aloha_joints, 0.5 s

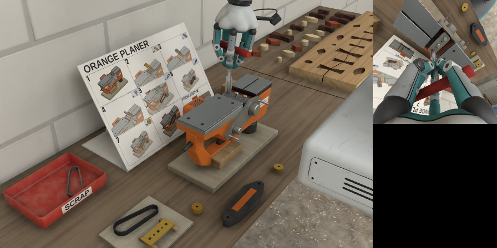R joints 22 26 111 10 45 -109, 526 -158 257, 2 12 -99, 18 98 13, 3, tips 0 -9 146, 9 -4 148, 6 8 147, -6 8 147, -9 -3 147. Torso joints 811. Base. Camera -1 673 698, 53 -65 -54, -78 -63 0
[0.392, 0.461, 1.933, 0.177, 0.778, -1.911, 0.02, 0.000, -0.009, 0.146, 0.009, -0.004, 0.148, 0.006, 0.008, 0.147, -0.006, 0.008, 0.147, -0.009, -0.003, 0.147, 0.811, 0.000, 0.000, 0.000]

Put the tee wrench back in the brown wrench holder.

[0.401, 0.399, 1.904, 0.164, 0.866, -1.864, 0.16, 0.000, 0.013, 0.130, -0.014, 0.004, 0.131, -0.016, -0.020, 0.118, 0.016, -0.018, 0.119, 0.014, 0.006, 0.129, 0.812, 0.000, 0.000, 0.000]
